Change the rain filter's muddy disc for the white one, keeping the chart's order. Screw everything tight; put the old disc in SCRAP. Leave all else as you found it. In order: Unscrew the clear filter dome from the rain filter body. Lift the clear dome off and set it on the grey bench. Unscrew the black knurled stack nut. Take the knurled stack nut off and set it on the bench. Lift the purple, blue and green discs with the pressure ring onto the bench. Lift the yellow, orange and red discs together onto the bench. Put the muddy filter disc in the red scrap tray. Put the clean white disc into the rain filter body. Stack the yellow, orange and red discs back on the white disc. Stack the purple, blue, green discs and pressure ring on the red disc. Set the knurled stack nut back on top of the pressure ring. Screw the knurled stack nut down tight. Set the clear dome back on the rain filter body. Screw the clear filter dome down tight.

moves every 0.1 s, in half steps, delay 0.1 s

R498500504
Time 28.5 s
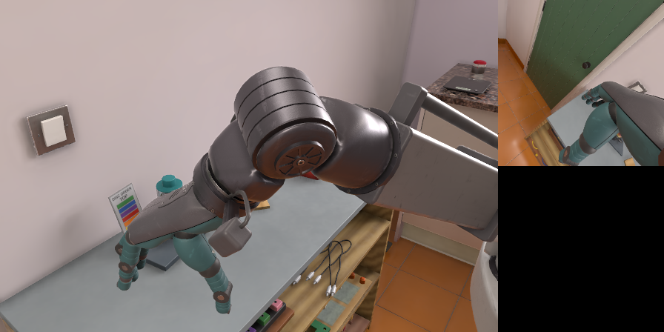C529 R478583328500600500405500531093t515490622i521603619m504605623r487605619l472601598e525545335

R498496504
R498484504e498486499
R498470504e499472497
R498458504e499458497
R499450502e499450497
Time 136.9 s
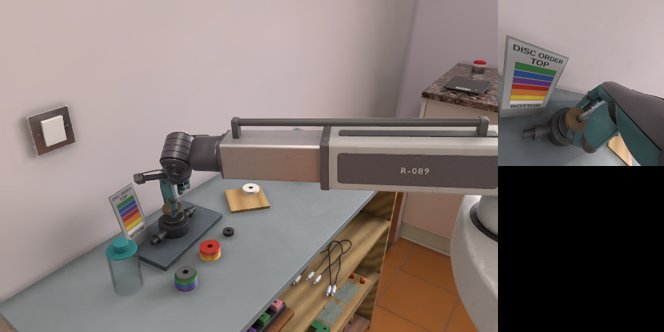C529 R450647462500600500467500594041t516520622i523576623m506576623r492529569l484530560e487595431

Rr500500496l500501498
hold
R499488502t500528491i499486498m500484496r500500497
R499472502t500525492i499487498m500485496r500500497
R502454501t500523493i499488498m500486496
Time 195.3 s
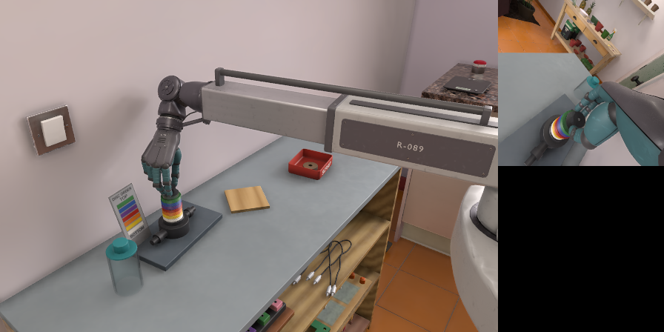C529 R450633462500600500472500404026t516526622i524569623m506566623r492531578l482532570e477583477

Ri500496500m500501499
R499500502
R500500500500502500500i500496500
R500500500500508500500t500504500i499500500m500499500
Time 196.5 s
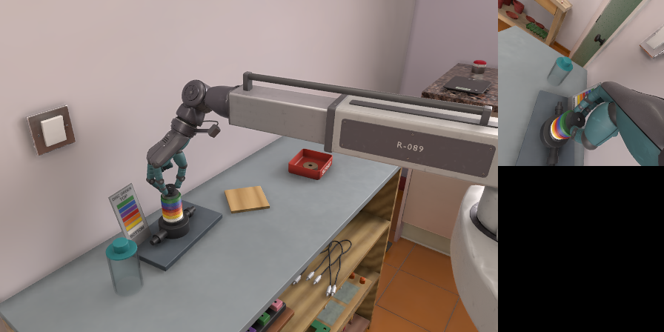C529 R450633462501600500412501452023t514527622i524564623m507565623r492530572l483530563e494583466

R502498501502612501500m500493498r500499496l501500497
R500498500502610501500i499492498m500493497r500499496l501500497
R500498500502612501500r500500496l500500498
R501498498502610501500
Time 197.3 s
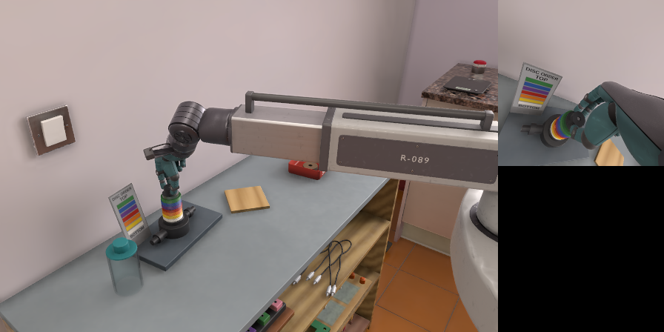C529 R450633462500600498455502589022t515528622i524565623m506565622r492529565l483531557e491583433

R500498500501614498500
R499498502501612498500
R499496502502606496500t501508498i499494499m500495498
R500496500500578496500t500503500i500498500m500498500r500500499
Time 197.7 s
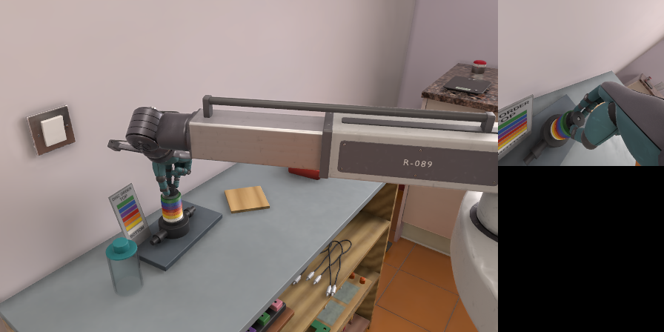C529 R450633462498600499533502595022t515528622i524565623m506565622r492528564l483531556e470583430

R500498500499544497500t499500500i500501500m500501500r500500501
R500498500498514499500t500499500r499500500
R499498502501490498500i500501500m500501500r500500499
R499498502501466498500t501499500i500501500m500501500r500500499
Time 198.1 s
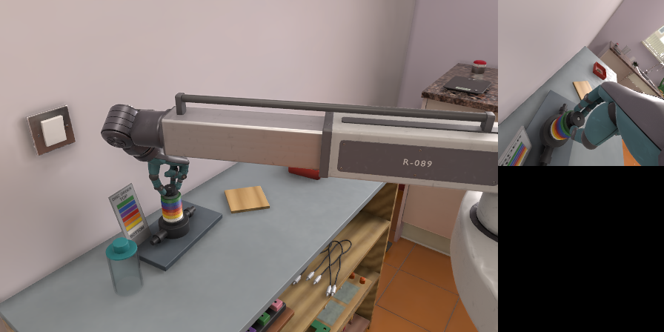C529 R450633462499600499565501576025t514527622i525566623m506567623r492528565l484531556e460583433

R500500500500442500500t501497500i500503500m500503500
R500500500500418500500t500495500i500506500m500507500r500500503l500499504
R500500500500400500500t500496500i499506500m500507500r500499505l499500505
R501500503500392500500i499504500m500504500r499502509l499501509
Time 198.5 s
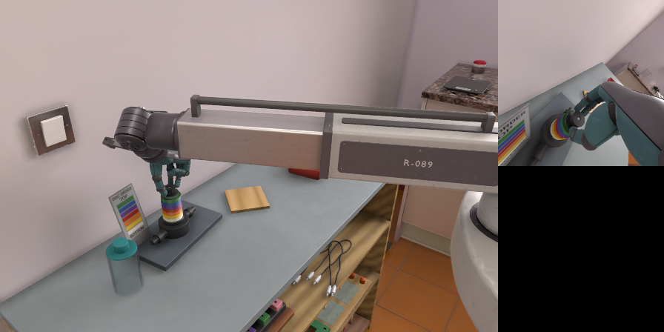C529 R450633462500600499531501595031t515524622i525570623m506570623r492528565l483531557e470583429

R501500503500388500500r499502507l500500506
R502500501499390502500r499503507l500501508
R502500501499390502500r500501503
R501500503499388502500r500501503l500501505
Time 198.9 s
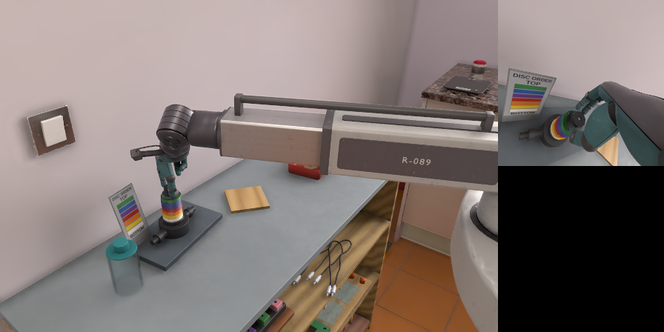C529 R450633461501600499455501589037t515522622i524574623m506574623r492530575l483531566e490583432

R500500504499388502500
R500500504499388502500l500501502
R498500504497390501500
R499500502497390501500
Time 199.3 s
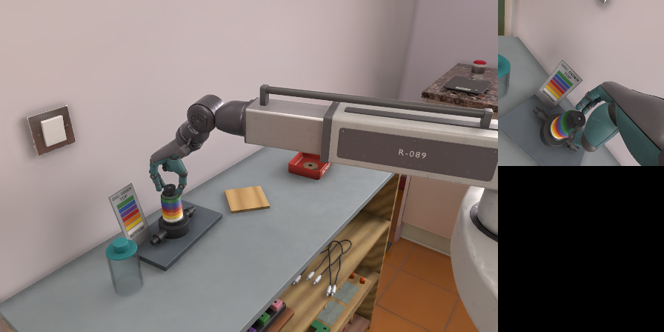C529 R450633461502600501404501529037t515521622i524574623m506574623r492531578l482532570e501583447

R499500502497388501500
R499500502496388500500
R498500504496388500500t500502500i500498500m500498500
R498500504496388500500t500505500i500494500m500495500
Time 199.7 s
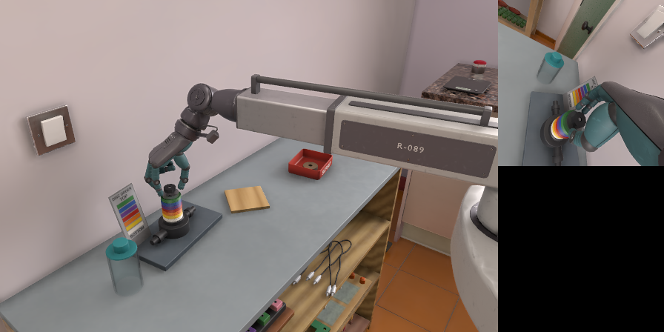C529 R450633461501600501412501452037t515521622i524574623m506574623r492531579l482532570e495583465

R497500501498394499500t500505500m500495500
R497498501498422499500t500505500i500494500m500495500
R499498502496456498500t500504500i500494500m500495500
R499498502497486496500t500499500i500494500m500495500
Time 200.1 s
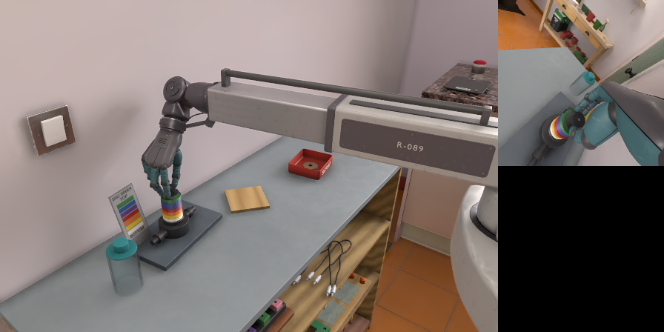C529 R450633462499600501464501407027t515526622i524568623m506569623r492531579l482532570e479583476

R499500502499510497500i500497500m500495500
R500500500500536500500t500505498i499497499m500499499
R501500503500558500500t501510497i499495499m500497498r500499496l500499498
R501500503500582500500t501514496i499493498m500495497l501499496
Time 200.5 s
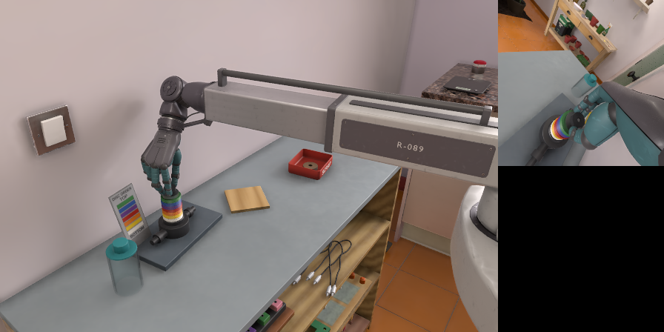C529 R450633461500600500460500408024t515526622i524564623m506565623r492531579l482532570e480583476

R501500503500600500500r500499496
R502498501502610501500r500499496l502500496
R502498501502612501500t502511497m499494498r500499496l502500496
R500498500501610503500i498492499r500499496
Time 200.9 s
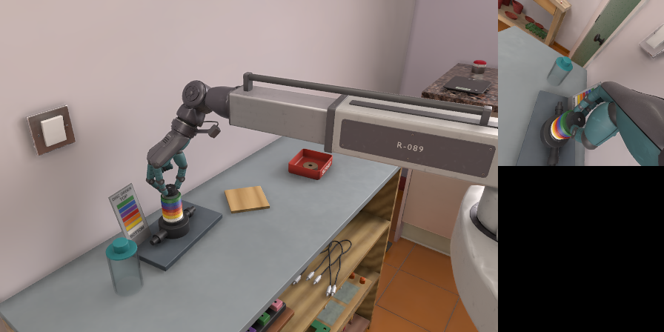C529 R450633462501600500412501453022t514528621i524565623m507566622r492530574l483531566e494583466

R500498500501610503500r500499496l501499496
R500498500502610501500
R500498500503612499500r500499496l500499496
R500496500503610499500
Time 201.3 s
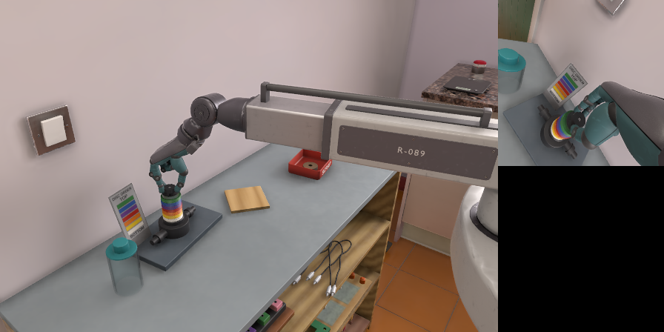C529 R450633462501600498405501530022t514529621i524564623m506566622r492529570l484531561e501583448

R500496500503610499500r500499496l500500498
R502496501503612499500
R502496501503612499500r500500497l500501499
R500496500503612499500
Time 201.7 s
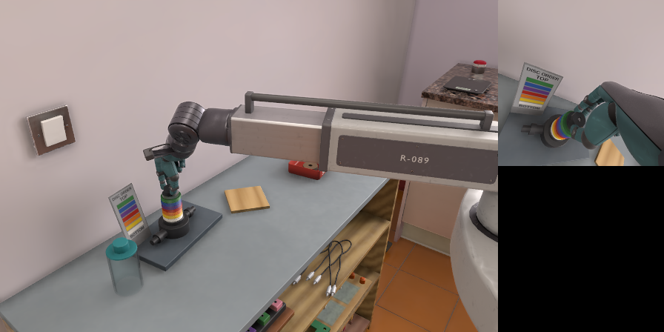C529 R450633462500600498455502589022t515529621i524564623m506566623r492528567l484530558e491583433

R500496500501612498500
R500496500501612498500r500501498
R500496500501608498500t501508498i499494499m500495499r500500498
R500496500500580496500t500503500i500498500m500499500r500500499
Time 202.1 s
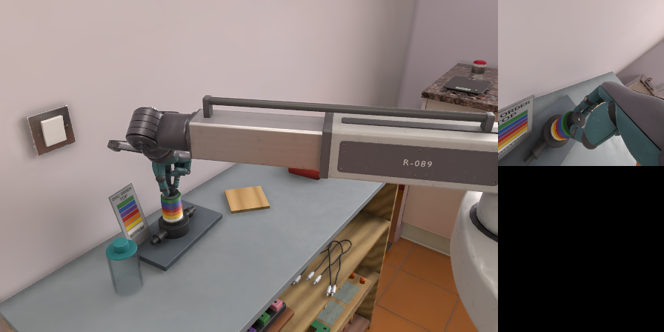C529 R450633462498600499532502595022t515528622i524564623m506566622r492528565l483531557e471583430

R500496500500546496500t500499500i500501500m500501500r500500501
R501498498499520497500
Rt501499499i499501500m500501499
Ri499501500
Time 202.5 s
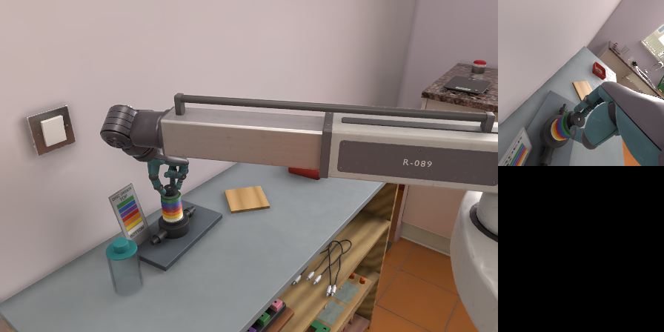C529 R450633462499600500566501575025t514527622i524566623m506567623r492528566l483531557e460584433

Rt500497500i499502500m500503500
Rt500494500i500508499m500506500r500500503l500499504
R499498502500496500500i500509499l499500504
R499500502500490500500t500497500i500506499r499502506l499501509
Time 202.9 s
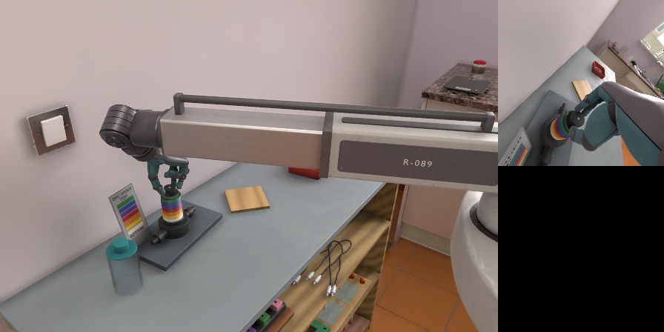C529 R450633462500600500567501575031t515524621i524570624m506570623r492528567l483531558e459583433

R501500503500474500500i500501500r499502506l500501505
R502500501500454500500m501500500r499502506l500500506
R502500501500430500500i500498500r500501504l500501506
R499500502500408500500r500501503l500500504
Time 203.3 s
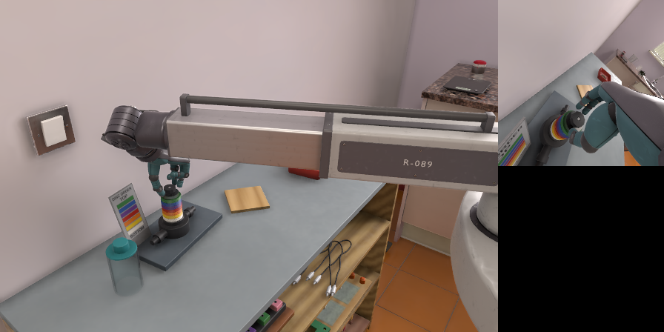C529 R450633462500600499552501586038t515521621i524575623m506574622r491530574l482531565e464583431

R499500502500394500500r500501502l500501502
R502500501500390500500r500500501l500501502
R502500501499388502500
R502500501499388502500
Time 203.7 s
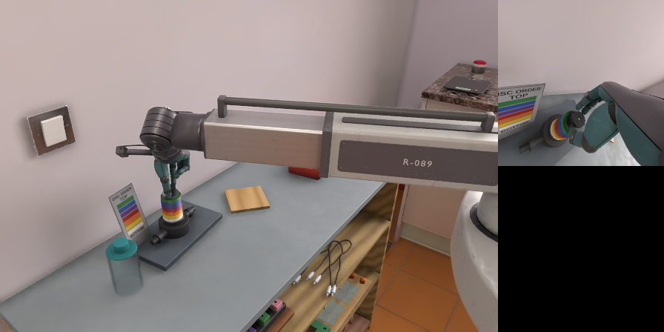C529 R450633461501600499483501599037t515521621i524573623m507574622r491532578l482532569e482583430

R501498503499390502500
R501500503499390502500
R500500504499390502500
R500500504499388502500
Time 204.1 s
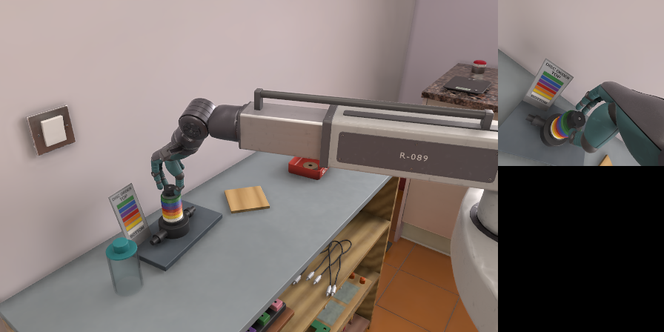C529 R450633461502600500418502557037t515521621i524573623m507574622r492531578l482532570e498583440

R500500504497390501500
R498500504496388500500
R498500504496388500500
R498500504496388500500
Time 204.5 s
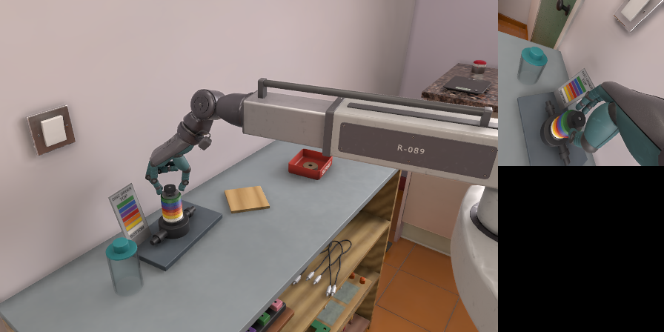C529 R450633461501600501402502480037t515521621i524573623m507574622r492531578l482532570e499583459

R499500502496388500500t500502500i500498500m500498500
R497500501496390500500t500504500i500496500m500496500
R499500502498406499500
R499498502498438499500t500503500i500496500m500496500
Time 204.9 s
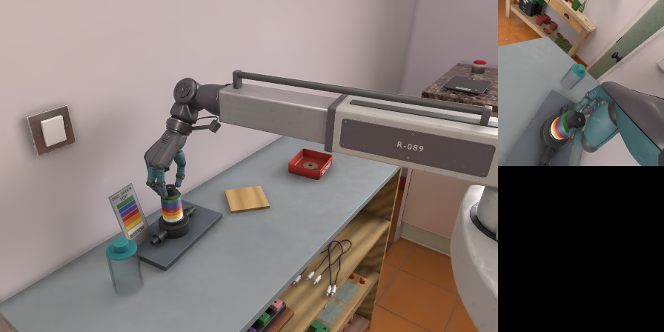C529 R450633462500600501446501416034t515523621i524572623m507572622r492531578l482532570e484584474

Rt500503500i500496500m500496500
R499498502497498496500
R500500500499522497500t500499500i500496500m500496500
R500500500500546500500i500496500m500496500
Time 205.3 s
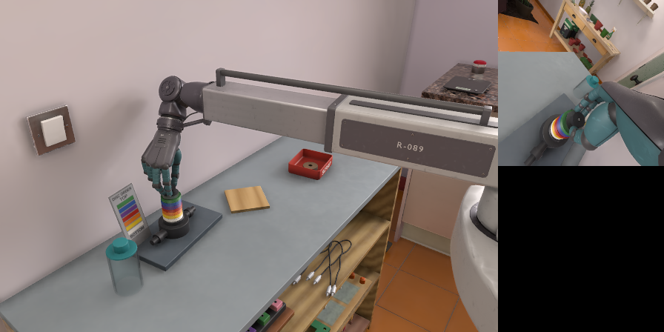C529 R450633462500600500470500405026t515526622i524567623m507567622r492531578l482532570e477583477

R500500500500570500500i500496500
R499500502500592500500i500496499m500501500
R501500503500606500500t500503500i500499500m500499500r500500499
R501500503501610503500t501508498i499498499m499496498r500499497l501500498
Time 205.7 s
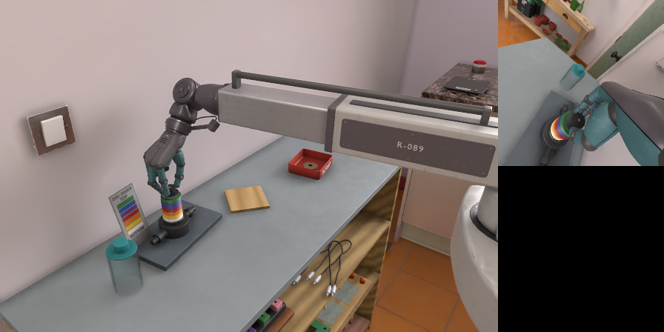C529 R450633461501600500430501429025t515524622i524563623m507565623r492531578l482532570e488584472

R501498503501610503500t501512497i499495499m499493498r500499496l501499496
R501498503502612501500r500499496l502499496
R501498503502610501500i499494499m500492498r500499496l502499496
R501498503504612502500r500499496l501500496
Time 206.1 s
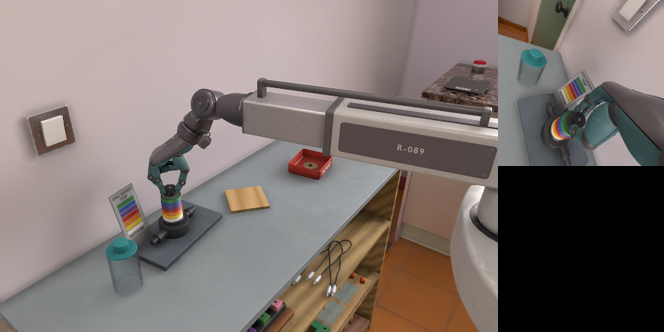C529 R450633461501600499400501500021t516529621i524564623m506566623r492530575l483531566e500583455

R502498501502612501500i499493498r500499496l501499496
R502498501503610499500r500499496l501499496
R501498503503610499500r500499496l501500496
R501498503503612499500
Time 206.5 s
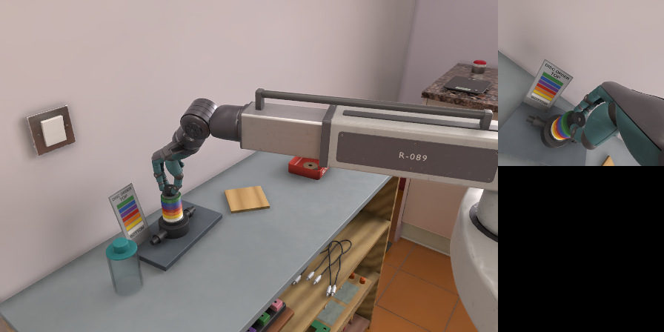C529 R450633462500600498430501572021t516529621i524564623m506566624r492529571l484530561e496583438

R502498501503614499500t499508498m499491497r500499496l500500498
R502496501501612498500
R502496501501612498500i498493499r500500496l500500499
R500498500499614497500
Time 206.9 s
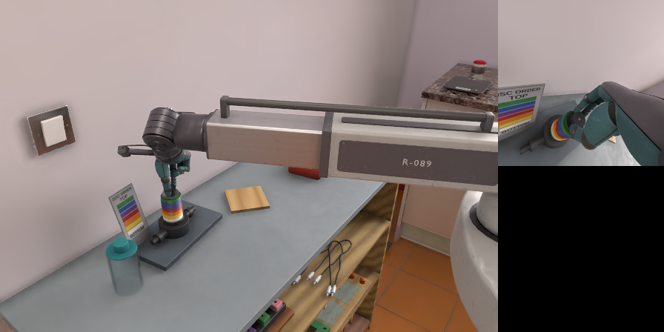C529 R450633462499600499503501600021t516528621i524564623m506566623r492528567l484530558e479584429

R500498500499594497500t499504499i499497500m500496499r500500499
R501498498499562497500t500500499i501500500m501500500r500500501l500500501
R501498498499526497500t501500500i501501500m500501500
R501498498499502497500t500499500i500501500r500500501
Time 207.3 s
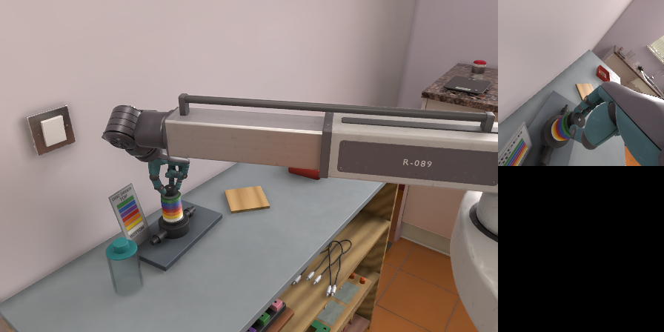C529 R450633462499600500563501578023t516528621i524564623m506566624r492528566l483531557e461583433

R500500500499478497500t500499500i500502499m499500499
R500500500500454500500t500498500i500502500m500501500
R502500501500428500500t500495500i500508500m500505500l500500501
R502498501500406500500t499495500i499507499m500508499r500501504l499501504
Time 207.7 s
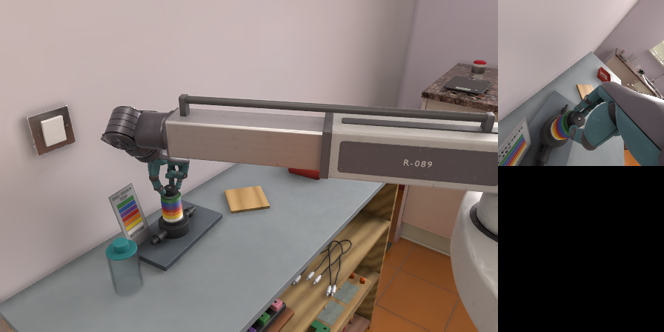C529 R450633462500600499553501585026t516526621i525567623m506568624r492528567l483531558e463584431

R502500501500394500500i499505499m500505499r499501506l499500505
R501500503500388500500r499502508l499501509
R501500503500388500500t500499501r499502506l500501509
R501498503499388502500t500500501r500502504
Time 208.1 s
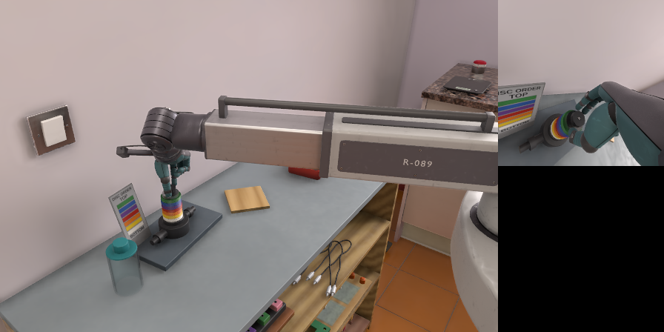C529 R450634461501600499483501599037t515522621i524573623m506574623r491529573l482531563e483584430

R501498503499388502500r500501502l500501502
R501500503499388502500l500501502
R501500503499390502500
R500500504498390504500
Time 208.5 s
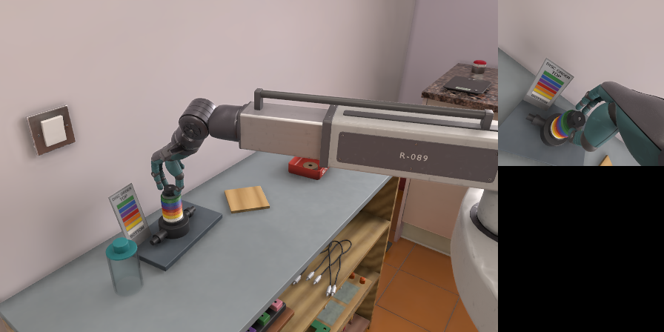C529 R450633461502600500417502556037t515522622i524573623m506574623r491531578l482532569e498583441

R498500504496390503500
R498500504497388501500l500500501
R498500504497388501500
R498500504497390501500
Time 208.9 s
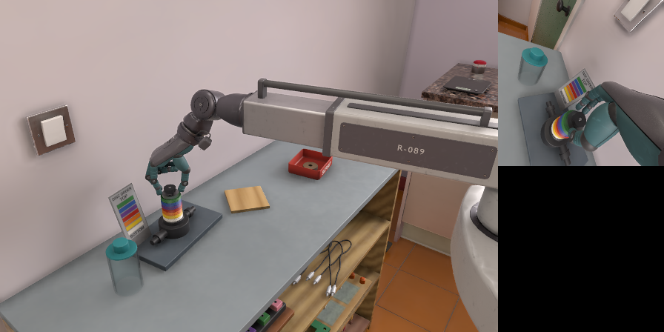C529 R450633461501600501402501480037t515522622i524573623m506574623r491531578l482532570e499584459

R498500504497388501500t500504500i500498500m500497500
R497500501498388499500t500505500i500497500m500495500
R498498504496406498500t500505500
R498498504496436498500t499505500i500497500m500495500
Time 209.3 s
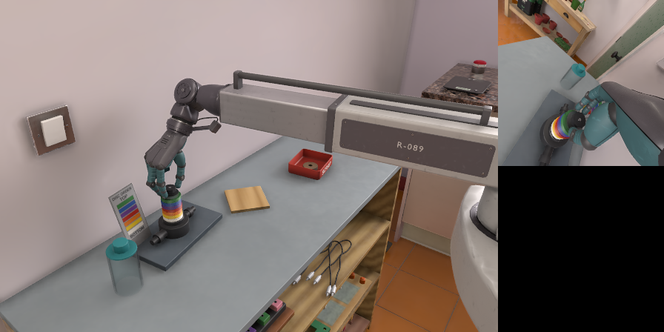C529 R450633461500600501445501416032t516525622i524572623m506572623r491531578l482532570e485584474

R499498502498468499500t499500499i500497500m500495500
Rm500495500
Ri500497500m500495500
Ri500497500m500498500
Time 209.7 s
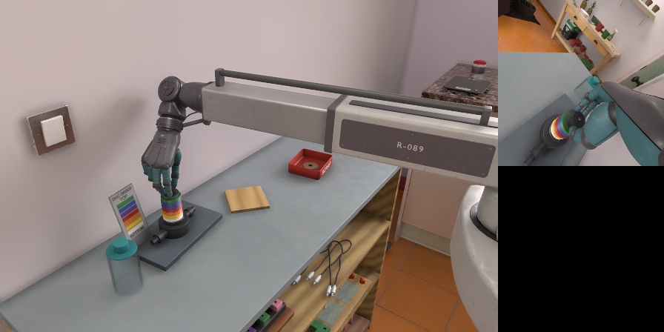C529 R450633462499600500472500404027t515525622i524568623m506566623r491531578l482532570e477584477

Ri500497500m500500499
R499500502500502500500t500500501i500497500
R499500502500508500500i500497500m500501500
R499500502500524500500i500499500
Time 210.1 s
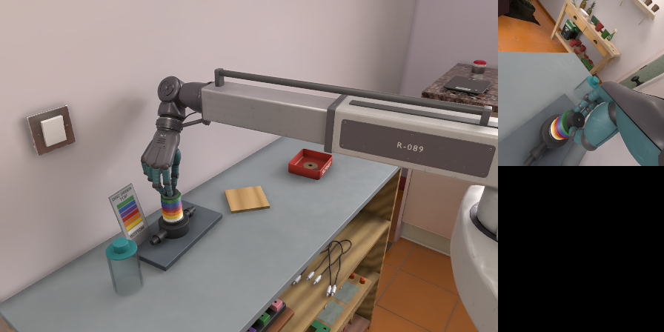C529 R450633462500600500471500404026t515525622i524565623m506566622r491531578l482532570e477584477

R500500500500546500500t500505499i499499500m500498500r500500499
R502500501500572500500t501509497i499497499m500496498r500499496l501499497
R502500501500594500500t501508498i499498500m500497499
R502500501500606500500t502508498i500497499m500497499r500499496l502499496
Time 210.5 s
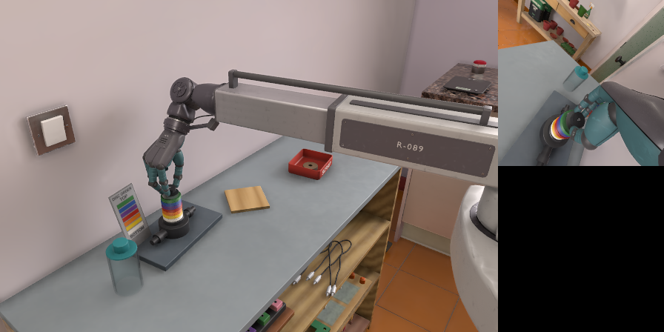C529 R450633462501600500436500423023t514527622i524565623m506565622r491531577l482532568e485584474

R500498500502610501500m500496499r500499496l502500496
R500498500502610501500t502509498i499495499m500494498r500499496l502500496
R500498500501612503500i499495499r500499496l501499496
R502498501501610503500r500499496l500499496
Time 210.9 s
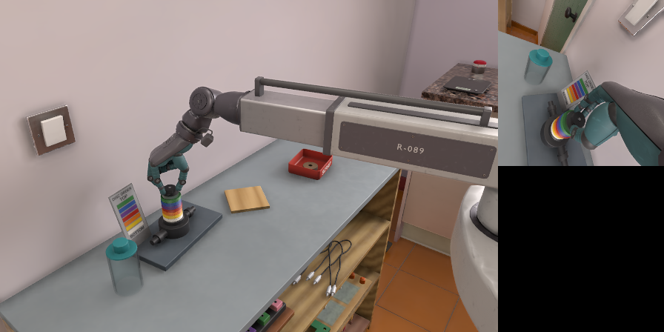C529 R450633462502600499400501491022t515528622i524565623m506565623r492530573l484531563e498583460

R500498500504610502500r500499496l500499496
R500498500503610499500m500493497r500499496
R500498500503612499500t501508497r500499496l501501498
R500498500502612501500r500500496
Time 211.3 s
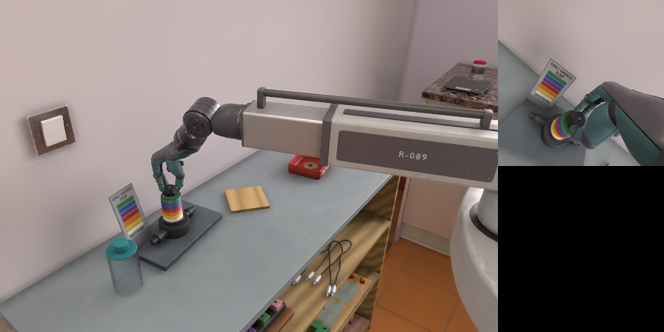C529 R450634462501600498424502564022t515528622i524565623m506566623r492528568l483530559e499584441

R500498500503612499500l500501499
R500496500503612499500r500500497
R499496502503612499500r500500497
R499498502501612498500
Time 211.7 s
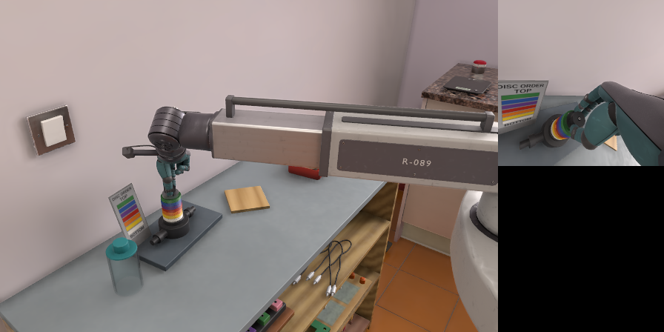C529 R450634462499600499493501600022t515528621i524565623m506566622r492528566l483531557e484584430

R500498500499612497500
R500496500499596497500t500504499i499497499m500497499r500500499
R500496500500562496500t500500501i500501500m500501500r500500501
R500496500500528496500t500499500
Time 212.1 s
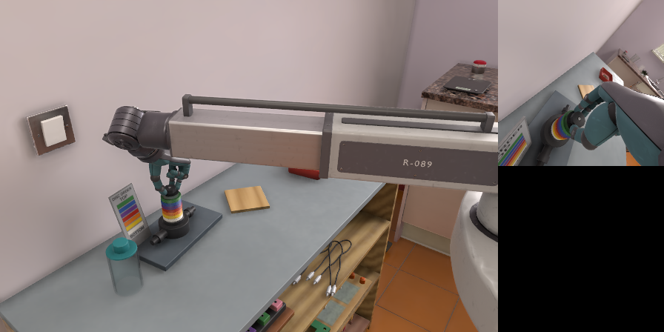C529 R450634462498600499560501580023t515527621i524565623m506566622r492528565l483531557e464584432

R500498500501502498500i500501500
R500498500500478500500t500499499i500501500m500501500r500500499
R500500500500454500500t500498500i500501500r500500499
R502500501498430499500t500495500i500505500m500505500r499500500
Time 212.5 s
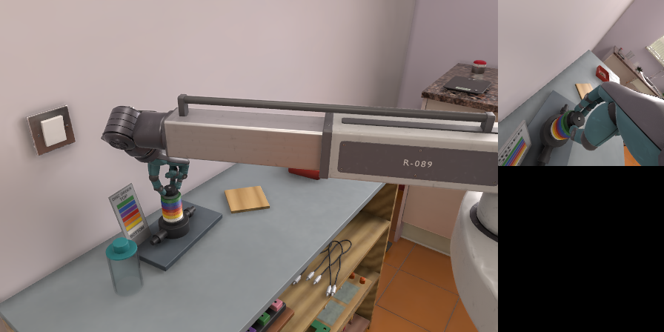C529 R450633462500600499556501583026t515526621i524567623m507568623r492528566l483531557e461584432

R501500503500408500500i500506500m500505500r500500503l499501504
R501498503500394500500r500502509l499500508
R502498501500388500500m500502500r500502508l500499508
R500500500499388502500r499502507l500501509
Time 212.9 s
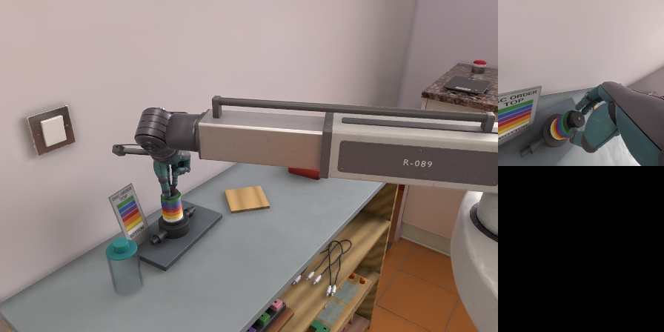C529 R450633462501600499493501600036t515522621i524573623m507573623r492529572l482531562e477584429

R499500502499388502500t500500501r499502504
R501500503499388502500l500501502
R501500503499390502500l500501502
R502500505499388502500
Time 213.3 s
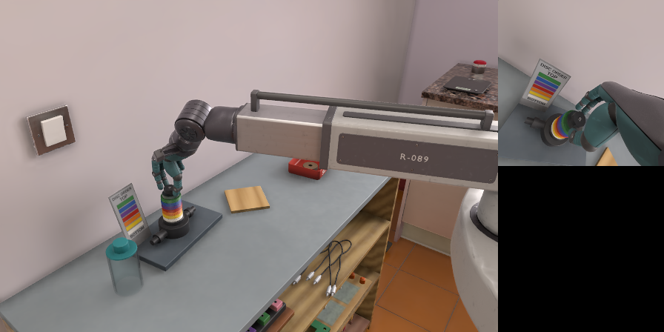C529 R450633461502600499424502565037t515522622i524573623m507573623r491532578l482532568e495583437

R500500504498388504500
R500500504496390503500l500500502
R498500504497390501500
R498500504497388501500r500499500
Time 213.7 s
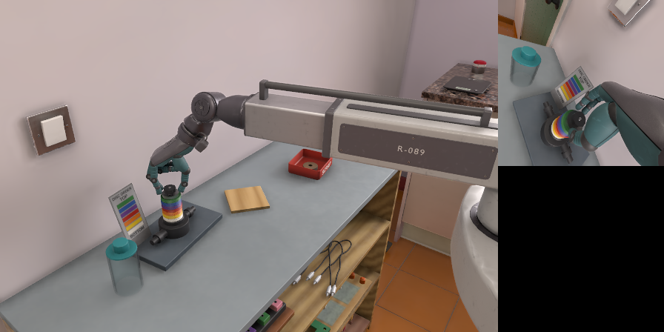C529 R450633462501600500400501491037t515522622i524573623m507573623r491532578l482532570e500584454

R497500501497388501500
R499500502497388501500t500504500i500496500m500497500
R499500502496388498500t500506500i500495500m500495500r500500499
R498500504496404498500i500495500
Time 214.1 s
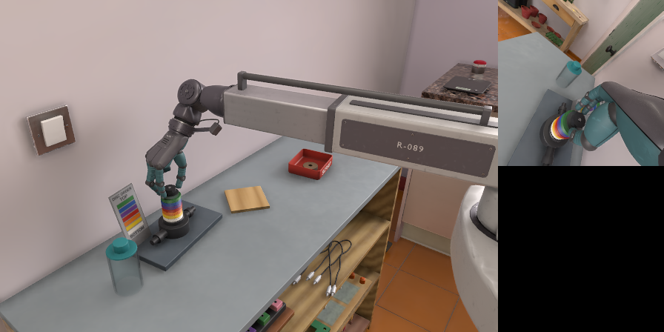C529 R450633461499600501438501422033t515524622i524572623m507572623r491531579l482532570e489584471

R496498503496440498500t500505500i500495500m500495500
R500498500498472499500t500500499i500495500m500495500
R500500500499496497500i500495500m500495500
R500500500499522497500t500502499i500499500m499500500
